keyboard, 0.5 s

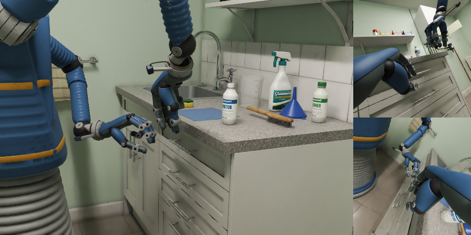R -16 311 1301, 17 98 6, -41 2 91, 46, tips 26 39 198, 42 111 199, 11 110 199, -18 65 107. L -123 457 1551, 78 54 -32, -57 82 -4, 26, tips 26 -49 198, 42 -101 200, 11 -101 199, -18 -65 107. Camera 631, 0 21 98, 100 -2 0

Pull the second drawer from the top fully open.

R> a1 f7 w3 q1 x1 L> d33 f40 s13 q16 j5
